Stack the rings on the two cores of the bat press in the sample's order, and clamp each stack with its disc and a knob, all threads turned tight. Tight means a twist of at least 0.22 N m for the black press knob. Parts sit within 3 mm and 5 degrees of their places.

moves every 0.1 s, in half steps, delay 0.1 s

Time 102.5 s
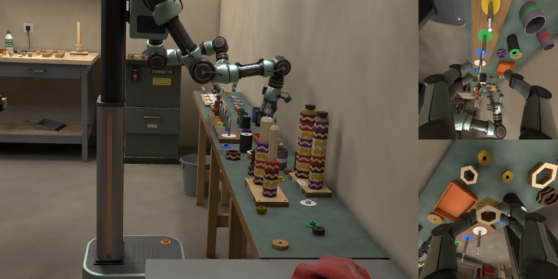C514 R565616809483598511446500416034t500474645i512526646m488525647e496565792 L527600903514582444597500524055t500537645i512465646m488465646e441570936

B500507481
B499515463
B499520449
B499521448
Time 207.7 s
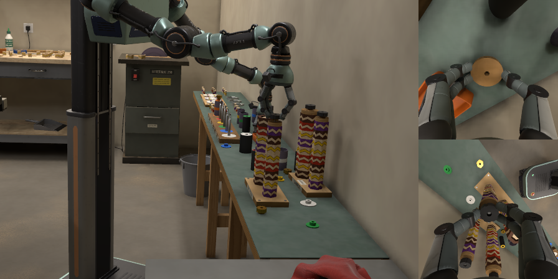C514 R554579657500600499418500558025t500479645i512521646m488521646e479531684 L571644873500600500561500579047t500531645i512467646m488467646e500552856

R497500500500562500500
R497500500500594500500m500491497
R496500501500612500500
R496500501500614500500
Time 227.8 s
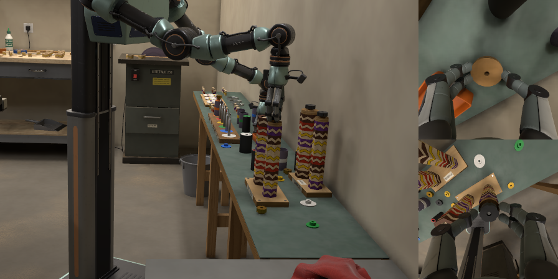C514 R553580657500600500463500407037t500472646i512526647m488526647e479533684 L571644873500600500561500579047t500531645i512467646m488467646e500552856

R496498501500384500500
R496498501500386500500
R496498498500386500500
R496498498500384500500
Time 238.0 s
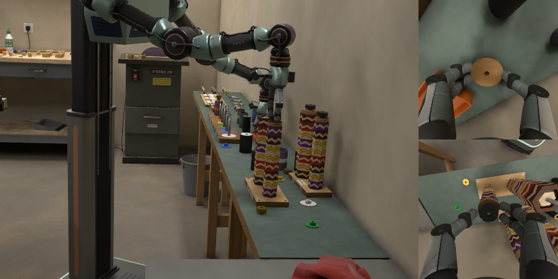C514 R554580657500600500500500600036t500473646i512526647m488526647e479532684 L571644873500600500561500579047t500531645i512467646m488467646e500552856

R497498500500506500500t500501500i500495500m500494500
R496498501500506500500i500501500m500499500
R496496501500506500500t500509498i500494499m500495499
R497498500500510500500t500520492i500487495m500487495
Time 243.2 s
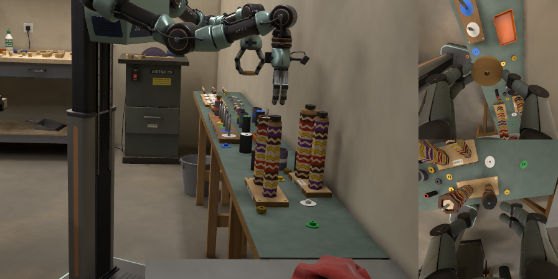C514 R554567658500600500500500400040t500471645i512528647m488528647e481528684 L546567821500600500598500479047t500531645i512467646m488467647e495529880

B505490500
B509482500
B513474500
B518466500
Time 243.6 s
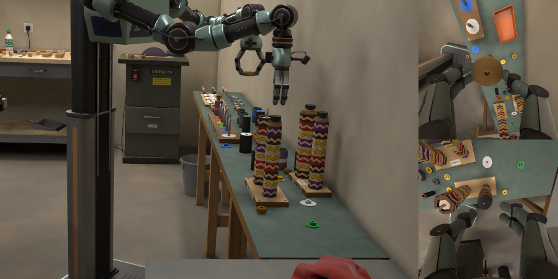C514 R554567653500600499500499400040t500471645i512528647m488528647e481528680 L546568817500600500598500479047t500531645i512467646m488467647e496529875

B521459500
B524454500
B526450500
B529444500
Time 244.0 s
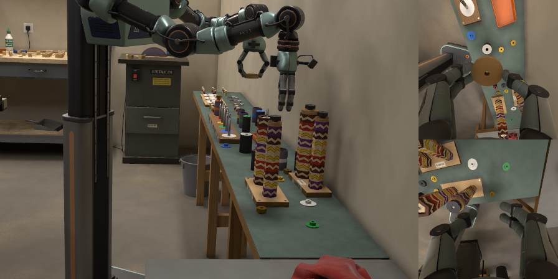C514 R555567632500600500500500400040t500471645i512528647m488528647e482528661 L547567796500600500598500479047t500531645i512467646m488467647e497530857

B530440501
B532438501
B533435500
B534434500
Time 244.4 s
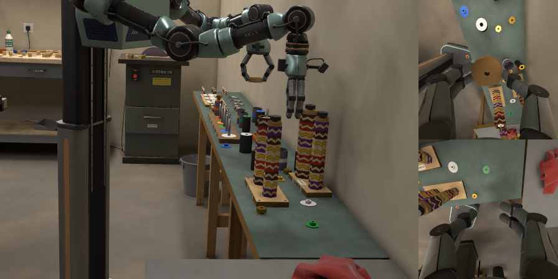C514 R557567605500600500500500400040t500471645i512528647m488528647e484528635 L549567769500600500598500480047t500531645i512467646m488467647e498529831

B534434500
B534436500
B533435500
B532438501
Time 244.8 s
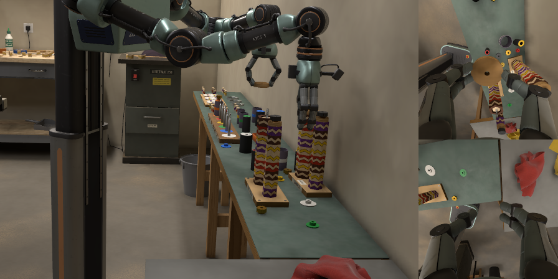C514 R560567574500600500500500400040t500471645i512528647m488528647e486528604 L551567738500600500598500480047t500531645i512467646m488467647e501529800

B530441500
R494498497 B527447500
B525451500
B522457501
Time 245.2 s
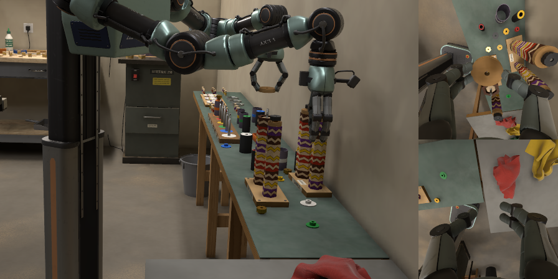C514 R561567550500600500500500400040t500471645i512528647m488528647e488528576 L553567713500600500598501480047t500531645i512467646m488467647e503529772

B519463500
B515470500
B512476500
B508484500
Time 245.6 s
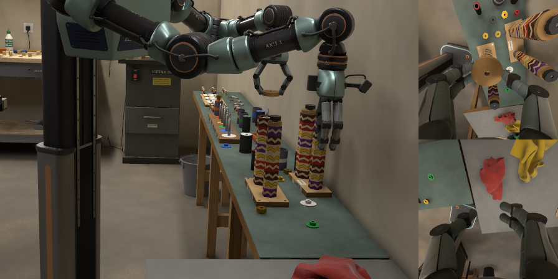C514 R563567531500600500500500400040t500471645i512528647m488528647e489529558 L554567694500600500598501480047t500531645i512467646m488467647e504529754

B505492500
hold
hold
hold
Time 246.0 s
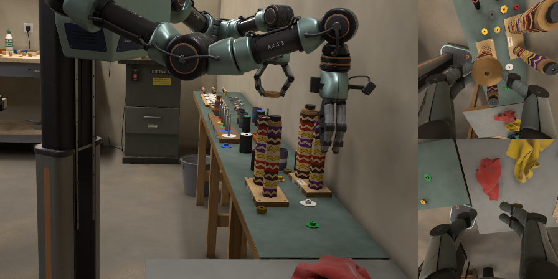C514 R563567527500600500500500400040t500471645i512528647m488528647e490529553 L554567691500600501598500480047t500531645i512467646m488467647e504529750

hold
hold
Lm500510498
hold
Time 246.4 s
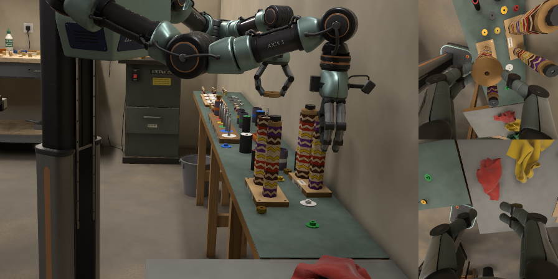C514 R563567528500600500500500400040t500471645i512528647m488528647e490528554 L554568691500600500598500480047t500531645i512467646m488467647e504529750

hold
hold
L485514487
L477528472499500499500
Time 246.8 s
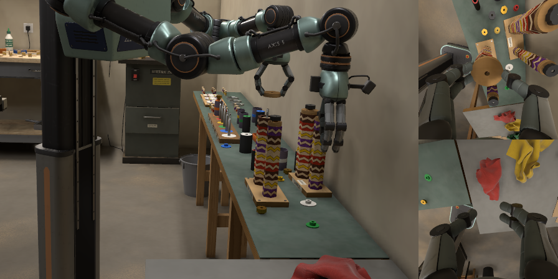C514 R563567528500600500500500400040t500471645i512528647m488528647e490528553 L554568691500600500598500480047t500531645i512467646m488468647e504529750

L480534475
L488532487
R496498498 L493520495
hold
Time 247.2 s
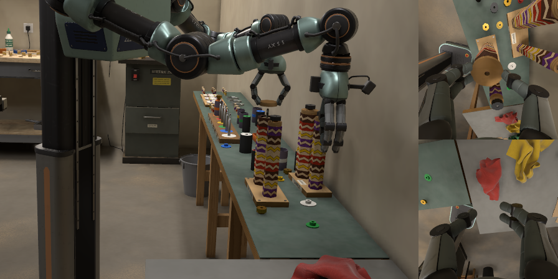C514 R563567527500600500500500400040t500471645i512528647m488528647e490528553 L551575687500600500598500480047t500531645i512467646m488468647e501539745

hold
hold
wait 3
L494496500
hold
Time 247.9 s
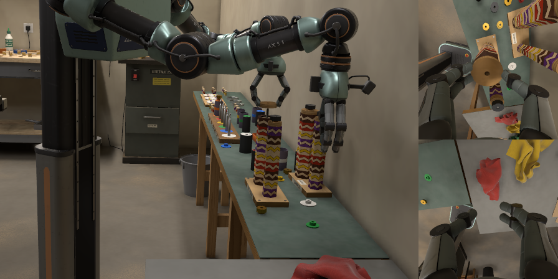C514 R563567528500600500500500400040t500471645i512528647m488528647e490528553 L551575687500600500598500480047t500531645i512467646m488468647e501540744

hold
hold
L497500500
L499502499
L499504499
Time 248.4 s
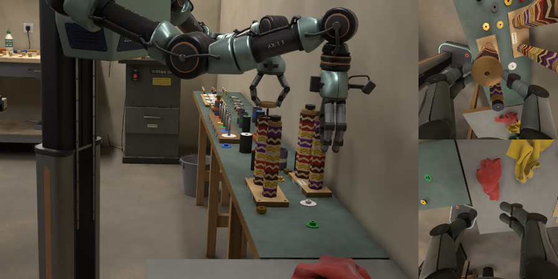C514 R563567528500600500500500400040t500471645i512528647m488528647e490528553 L551575687500600500598500480047t500531645i512467646m488468647e501540744

L497504500
L497506500
L497508500
L496510501
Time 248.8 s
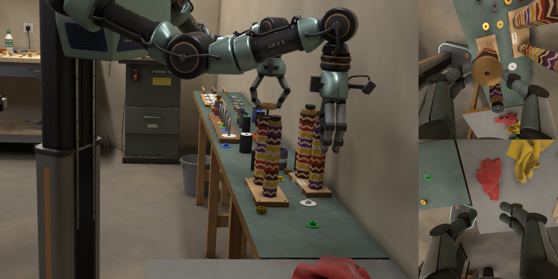C514 R563567528500600500500500400040t500471645i512528647m488528647e490528553 L551577687500600500598500480047t500531645i512467646m488468647e500542743

L496508501
L497504500
hold
hold
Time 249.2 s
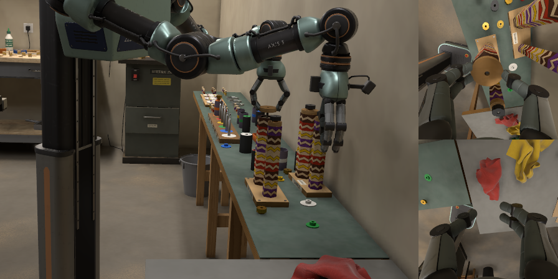C514 R563567528500600500500500400040t500471645i512528647m488528647e490528553 L551579687500600500598500480047t500531645i512467646m488468647e499544743

hold
L496506501
L496514501
L494520500
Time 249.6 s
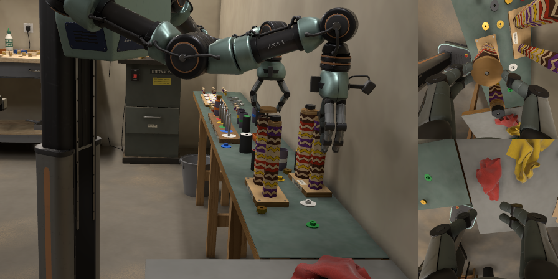C514 R563567528500600500500500400040t500471645i512528647m488528647e490528553 L552580687500600500598500480047t500531645i512467646m488468647e499544743

L496518498
L497512500
L497506500
hold
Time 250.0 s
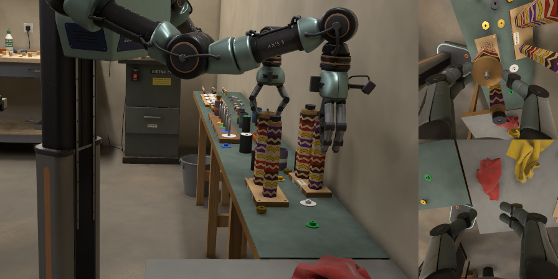C514 R563567528500600500500500400040t500471645i512528647m488528647e490528553 L551584687500600500598500480047t500531645i512467646m488468647e497547741

L497500500
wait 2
L497502500t500494499i500505500m500505499
L497504500t500501500i500501500m500501500
L497502500t500502500i500498500m500499500
L497496500t500502500i500497500m500497500
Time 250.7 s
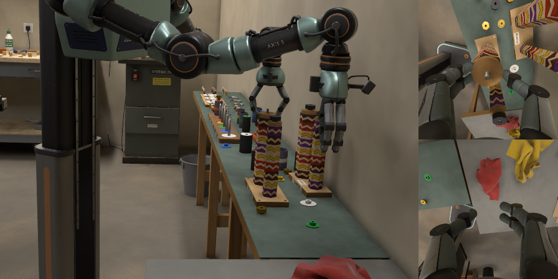C514 R563567527500600500500500400040t500471645i512528647m488528647e490528553 L551584687500600500598500480049t500533645i512468646m488467647e497547741

L497476500t500503500i500495500m500495500
L497456500500498500500t500506500i500492500m500493500
L497454500500490500500t500506500i500495500
L496462501500480500500
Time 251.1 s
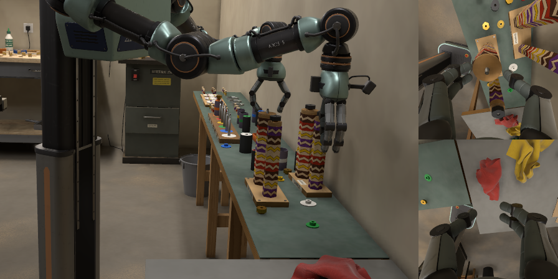C514 R563567528500600500500500400040t500471645i512528647m488528647e490528553 L552579687500600500598500481058t500537645i512462646m488462647e499545742

L497476503501472501500
L499486501500466503500
L499494501499464501500
L500494503499464501500
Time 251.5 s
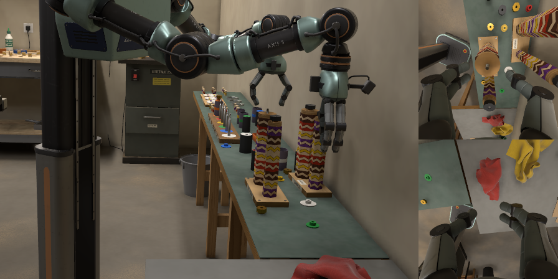C514 R563567528500600500500500400040t500471645i512528647m488528647e490528553 L552574687498600500600502502063t500540645i512460646m488460647e502542743

L498496504500464503500
L498494504500464503500
L500496506500464503500
L501496504500464503500
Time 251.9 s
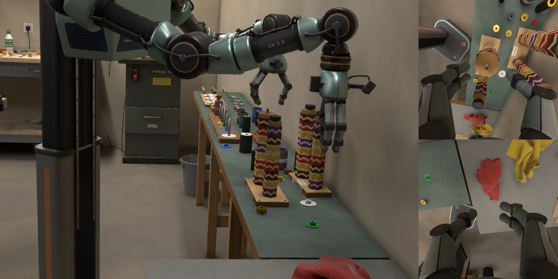C514 R563567528500600500500500400040t500471645i512528647m488528647e490528553 L552574687497600499596503528063t500540645i512460646m488460647e502540744

L501496504500462503500
L501496507501458501500
L503498509503450503500
L504498510501442504500
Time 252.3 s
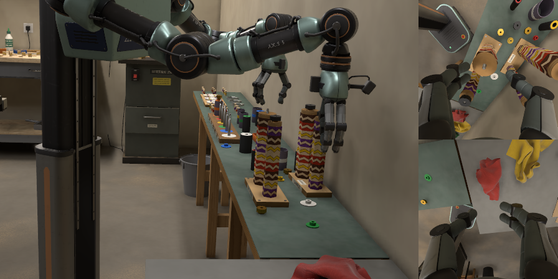C514 R563567528500600500500500400040t500471645i512528647m488528647e490528553 L553574689496600498584505554063t500540645i512460646m488460647e503538745

L505498512501436504500
L506500516504428504500
L508502517504422504500
L509502519504422504500
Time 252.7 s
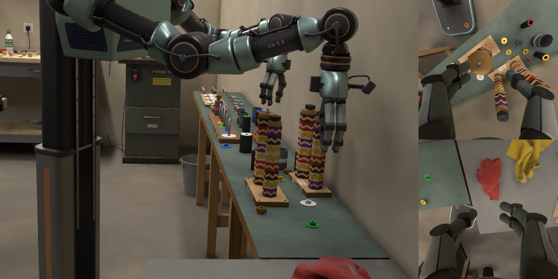C514 R563567528500600500500500400040t500471645i512528647m488528647e490528553 L555574691493600497549506587063t500540645i512460646m488460647e503536746

L508502520504420504500
L508502520505420506500
L509504522505420506500
L506504519505424506500
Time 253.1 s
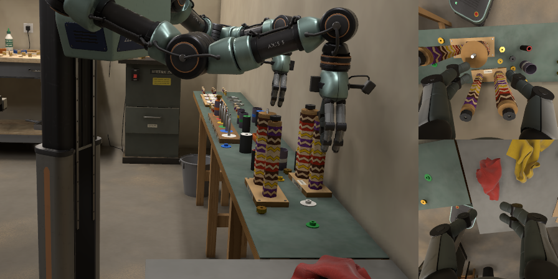C514 R563567528500600500500500400040t500471645i512528647m488528647e490528553 L558575695491600496494503600063t500540645i512460646m488460647e503532748

L504502513504450504500
hold
hold
hold
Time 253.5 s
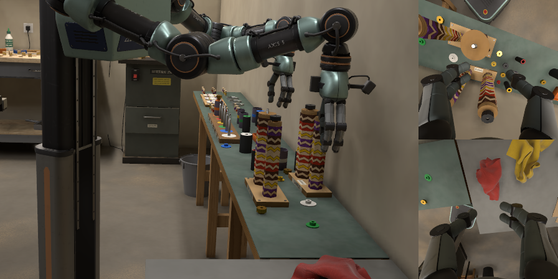C514 R563567528500600500500500400040t500471645i512528647m488528647e490528553 L559576698489599495465501594063t500540645i512460646m488460647e503531749

L500500508503468500500
L504504519506436503500
L506508524508422506500
L509510524508420506500
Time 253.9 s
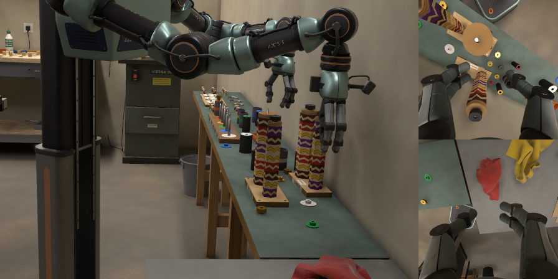C514 R563567527500600500500500400040t500471645i512528647m488528647e490528553 L560577700489599495440498580063t500540645i512460646m488460647e503529750

L508510523508422506500
L506510524508420506500
L506510524508420506500
L505510523510422505500
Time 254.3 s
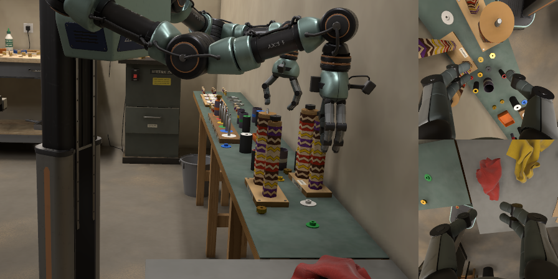C514 R563567528500600500500500400040t500471645i512528647m488528647e490528553 L563580705488599494407490535063t500540645i512460646m488460647e503528751

L503514524510422505500
L502516526510420505500
L502518526510420505500
L503520524511420503500
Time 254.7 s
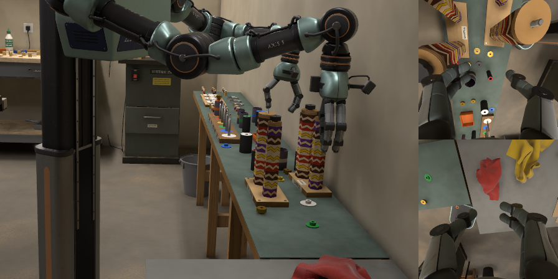C514 R563567528500600500500500400040t500471645i512528647m488528647e490528553 L564583710487599494403486479063t500540645i512460646m488460647e502526752

L502522526511422503500
L502526526510420502500
L499530525510420502500
L499534525510420502500
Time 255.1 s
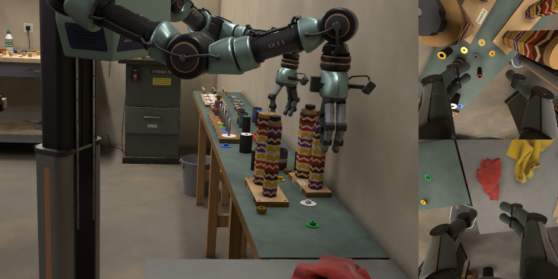C514 R563567528500600500500500400040t500471645i512528647m488528647e490528553 L566589715488599494431488429063t500540645i512460646m488460647e501525753

L498542524510420502500
L498550524511420500500
L495562524511420498500
L492576524510420496500
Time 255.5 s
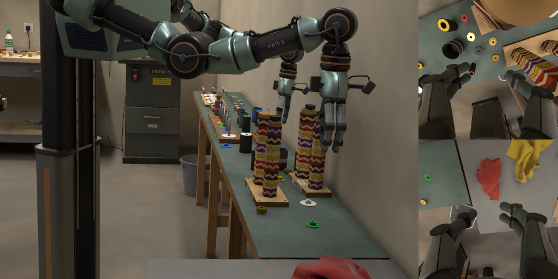C514 R563567528500600500500500400040t500471645i512528647m488528647e490528553 L566599720490599495480493402063t500540645i512460646m488460647e499528753

L491590522509428495500
L491600519509438495500
L490600515507456493500
L490590510506472492500
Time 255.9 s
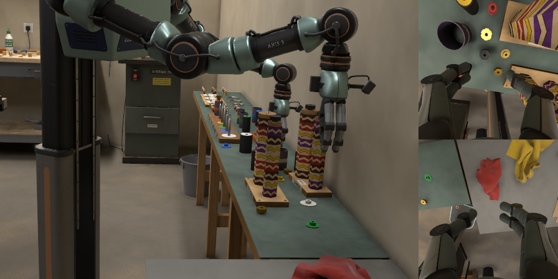C514 R563567528500600500500500400040t500471645i512528647m488528647e490528553 L565616725494600497524498403063t500540645i512460646m488460647e494539749

L491570505505484493500
L494548503503492494500
L496524501
hold
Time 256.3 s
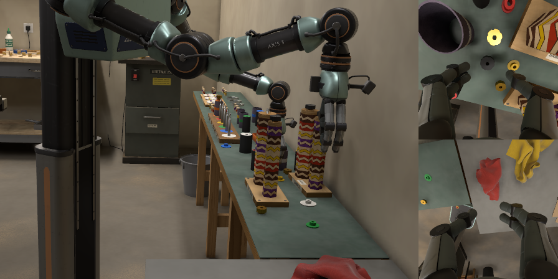C514 R563567528500600500500500400040t500471645i512528647m488528647e490528553 L564632726499600499539500408063t500540645i512460646m488460647e490549743

L497498500
hold
L497498500t500496501i500504501m500504500
L499508499t500495501i500505501m500505500
L499518499500500497500
L499524499t500496500i500505500m500505500
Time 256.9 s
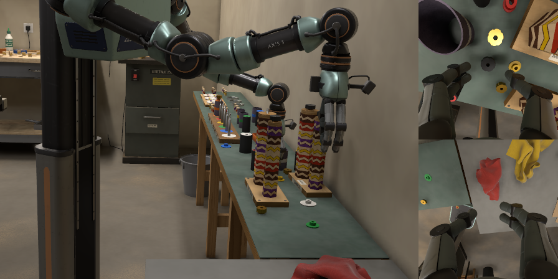C514 R563567528500600500500500400040t500471645i512528647m488528647e490528553 L564634727499600500538500408058t500538646i512463647m488462647e490550742

L499524499t500494499i500505499m500505499
L499522499t500498500i500502500m500503500
L499524499
L497524500
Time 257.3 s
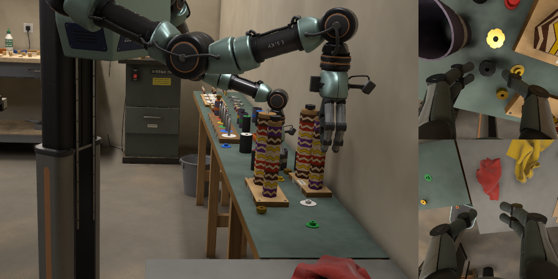C514 R563567528500600500500500400040t500471645i512528647m488528647e490528553 L564639726500600500538499408048t500532645i512468646m488467646e490554738

L496522498
L497512500
hold
hold
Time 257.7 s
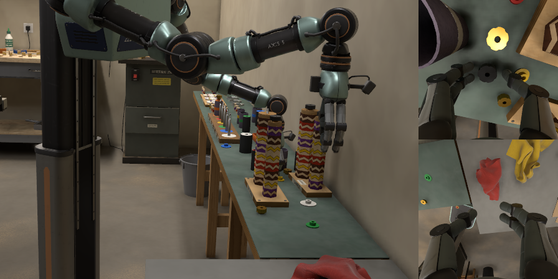C514 R563567528500600500500500400040t500471645i512528647m488528647e490528553 L564644727500600500538500408049t500533646i512467647m488467647e490556735

hold
L497498497t500491500i500509500m500508500
L497498497501502501500t500488500i500512500m500512500
L497498497t500494500i500505500m500505500
Lt500492498i500507499m500506499
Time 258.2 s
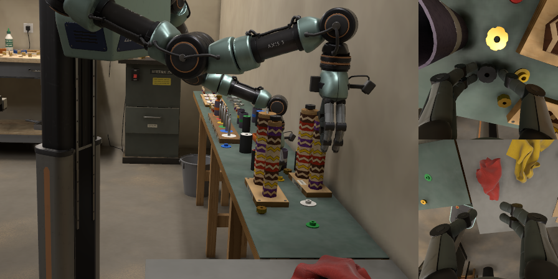C514 R563567528500600500500500400040t500471645i512528647m488528647e490528553 L564644726500600500538500407033t500525646i512475647m488475647e490557735

Lt500484494i500513496m500513496
Lt500477491i500519494m500518494
Lt500482493i500515495m500515496
hold
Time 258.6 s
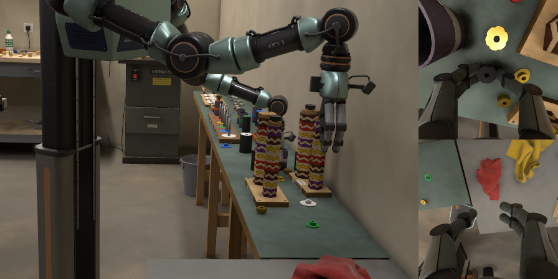C514 R563567528500600500500500400040t500471645i512528647m488528647e490528553 L564644726500600500538500407024t500520644i512478646m488479646e490557735

Lt500485495m500512497
L497494500t500486495i500513496
L496478498t500487495i500512496m500511496
L497456497t500487496i500511497m500510497
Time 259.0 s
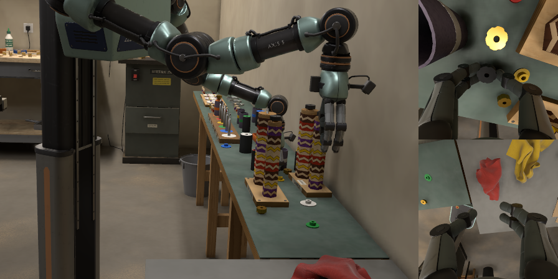C514 R563567528500600500500500400040t500471645i512528647m488528647e490528553 L564644726500600500538500407025t500520645i512479646m488479646e490557735

L500430494500498500500t500488496i500510497m500509497
L503410489
L504402480500500503500t500489496i500509497
L507398472m500508497
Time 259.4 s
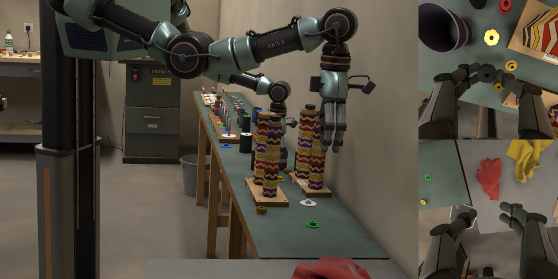C514 R563567528500600500500500400040t500471645i512528647m488528647e490528553 L565629725500600501538500408025t500521645i512479646m488479646e490550742

L507396466500500503500i500509498m500508498
L504400463
L499402460
L495402456
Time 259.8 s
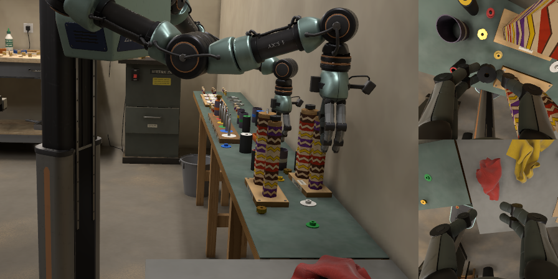C514 R563567528500600500500500400040t500471645i512528647m488528647e490528553 L567608718498600501538501408025t500521645i512478647m488479646e494540748

L488404451
L481408450t500490497m500508498
L472410444
L465416439500502500500t500491497i500508498m500507498
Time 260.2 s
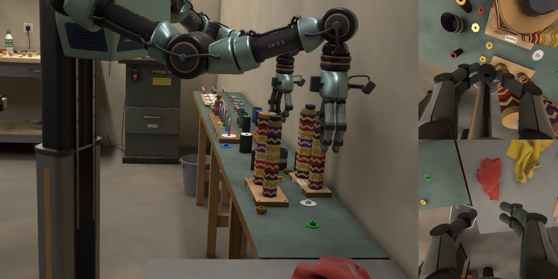C514 R563567528500600500500500400040t500471645i512528647m488528647e490528553 L564589708499600501538501408025t500521645i512478647m488479646e499530752

L460426433
L454434433499502499500t500491497i500507498
L453450435499502499500
L458468443499504499500
